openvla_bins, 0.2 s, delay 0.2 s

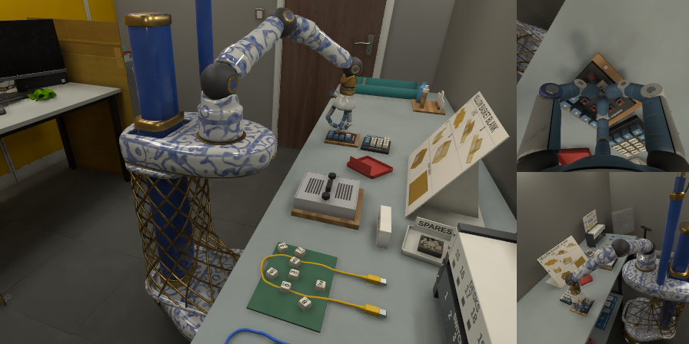R 339 -185 1375, -7 85 53, 99 10 -3, 10, tips 0 -14 132, 11 6 133, -11 7 133. Base. Camera 521, 2 -88 -48

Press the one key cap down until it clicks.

128 130 129 128 128 128 0 128 131 129 127 127 128 130 126 128 128 128 128
